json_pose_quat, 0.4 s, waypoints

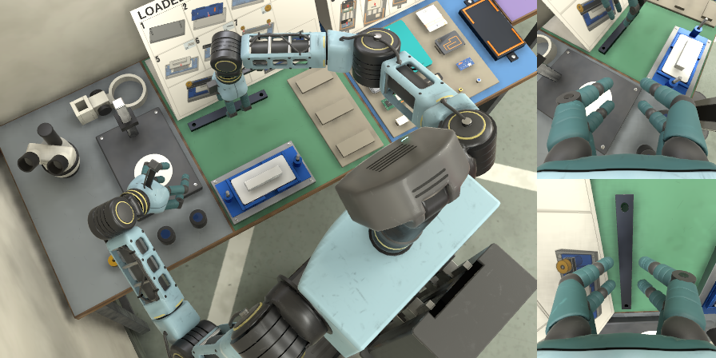R 556 -109 845, 0 0 -100, -96 30 0, 32, tips 18 -24 131, 19 24 131, -19 24 131, -19 -24 131. L 480 135 913, 18 -69 -71, -97 -25 0, 34, tips 19 25 131, 19 -25 131, -19 -25 131, -19 25 131. Base. Camera 24 297 2151, 24 -24 -94, -69 -72 1
{"right": {"position": [0.556, -0.109, 0.845], "rotation": [0.000, -0.593, 0.805, 0.003], "gripper": 0.032, "thumb": [0.018, -0.024, 0.131], "index": [0.019, 0.024, 0.131], "middle": [-0.019, 0.024, 0.131], "ring": [-0.019, -0.024, 0.131]}, "left": {"position": [0.480, 0.135, 0.913], "rotation": [0.236, 0.732, -0.563, 0.302], "gripper": 0.034, "thumb": [0.019, 0.025, 0.131], "index": [0.019, -0.025, 0.131], "middle": [-0.019, -0.025, 0.131], "ring": [-0.019, 0.025, 0.131]}, "base": [0.000, 0.000, 0.000]}

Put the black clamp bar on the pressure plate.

{"right": {"position": [0.555, -0.109, 0.814], "rotation": [-0.002, -0.593, 0.805, -0.004], "gripper": 0.031, "index": [0.019, 0.025, 0.131]}}
